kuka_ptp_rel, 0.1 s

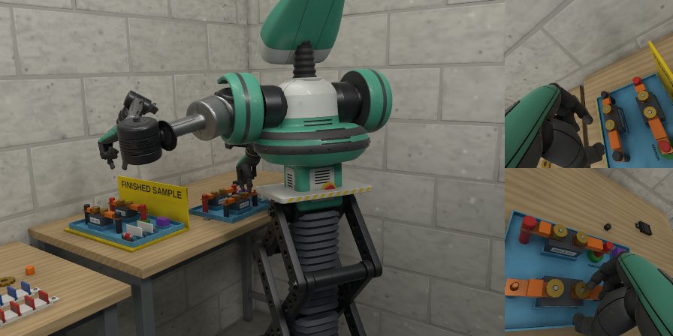R joints 90 15 -106 118 -131 83 -74, 340 69 91, -11 -1 -99, 99 8 -11, 23, tips 15 21 124, 14 74 126, 6 43 74, -10 40 66, -21 39 60. L joints 113 121 -101 134 56 -82 57, 310 503 225, 0 0 -100, -71 -71 0, 17, tips 15 -24 124, 15 -69 125, 7 -44 74, -10 -40 66, -22 -39 59. Torso joints 330. Base. Camera -1193 641 502, 91 -36 -20, -37 -93 -3

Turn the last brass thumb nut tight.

R: PTP_REL {A1 0.52, A2 3.04, A3 -0.34, A4 0.23, A5 1.28, A6 -7.91, A7 -13.26}
R: GRIP(22.9)
R: SET_index({index_x 1.0, index_y -1.8, index_z -0.4})
L: PTP_REL {A1 0.02, A2 0.04, A3 0.02, A4 -0.10, A5 0.06, A6 0.06, A7 -0.12}
L: GRIP(17.4)
